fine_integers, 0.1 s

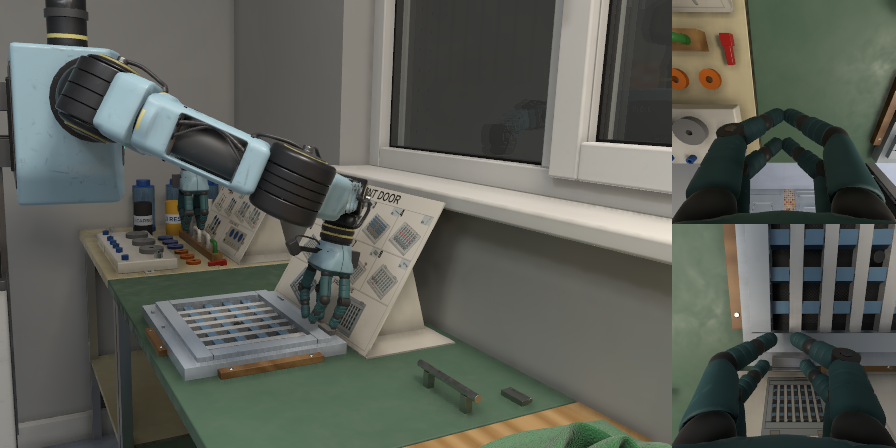R 437 -156 59, -22 0 -98, 0 100 0, 12, tips 18 -14 131, 19 14 131, -19 26 135, -19 -25 135. L 352 376 135, 0 0 -100, 0 -100 0, 0, tips 19 6 131, 19 -7 131, -19 -9 130, -19 4 130. Base. Camera -47 -1134 421, 46 87 -18, 89 -46 3
43659,-15555,5881,63,-29199,9,1239,1833,-1437,13077,1857,1421,13079,-1857,2633,13456,-1857,-2492,13453,35217,37610,13510,31386,-61,-49,0,1853,629,13050,1857,-692,13061,-1857,-865,13013,-1857,449,13020,0,0,0

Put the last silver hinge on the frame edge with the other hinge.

43289,-19619,6005,68,-29991,-24,4492,1833,-3272,13078,1857,3250,13081,-1857,3349,13141,-1857,-3360,13137,35146,37606,13514,31388,-62,-61,0,1853,496,12961,1857,-298,12910,-1857,-532,12883,-1857,64,12931,-19,7,0
